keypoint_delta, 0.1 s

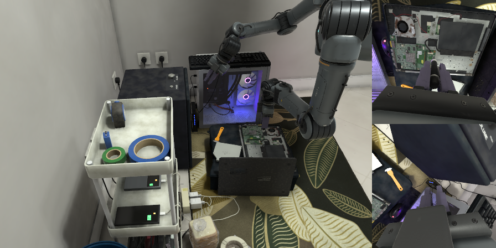R 88 707 1268, -50 87 7, -73 -45 52, 14. L 353 864 1094, 0 100 0, -15 0 -99, 20. Base. Camera 1138, -2 61 79, 100 4 0

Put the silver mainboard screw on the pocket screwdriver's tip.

R500500500499500500499500500 L500510499502500520496500480
